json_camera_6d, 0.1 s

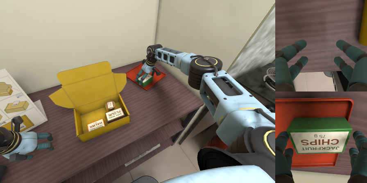R 50 -99 800, -20 54 82, -70 51 -50, 112, tips 19 -65 131, 19 66 131, -19 66 131, -19 -66 131. L -376 217 443, -9 52 85, 91 -31 28, 53, tips 19 35 131, 19 -34 131, -19 -34 131, -19 34 131. Base. Camera 574, 0 -67 -74
{"right": {"position": [0.050, -0.099, 0.800], "rotation": [0.686, 0.673, -0.276, -0.701, 0.509, -0.499], "gripper": 0.112, "thumb": [0.019, -0.065, 0.131], "index": [0.019, 0.066, 0.131], "middle": [-0.019, 0.066, 0.131], "ring": [-0.019, -0.066, 0.131]}, "left": {"position": [-0.376, 0.217, 0.443], "rotation": [-0.405, -0.798, 0.446, 0.910, -0.306, 0.280], "gripper": 0.053, "thumb": [0.019, 0.035, 0.131], "index": [0.019, -0.034, 0.131], "middle": [-0.019, -0.034, 0.131], "ring": [-0.019, 0.034, 0.131]}, "base": [0.000, 0.000, 0.000]}

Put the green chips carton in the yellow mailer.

{"right": {"position": [0.050, -0.091, 0.809], "rotation": [0.686, 0.674, -0.274, -0.701, 0.511, -0.498], "gripper": 0.112, "thumb": [0.019, -0.065, 0.131], "index": [0.019, 0.065, 0.131], "middle": [-0.019, 0.065, 0.131], "ring": [-0.019, -0.065, 0.131]}, "left": {"position": [-0.376, 0.217, 0.443], "rotation": [-0.405, -0.798, 0.446, 0.910, -0.305, 0.280], "gripper": 0.053, "thumb": [0.019, 0.035, 0.131], "index": [0.019, -0.034, 0.131], "middle": [-0.019, -0.035, 0.131], "ring": [-0.019, 0.035, 0.131]}, "base": [0.000, 0.000, 0.000]}
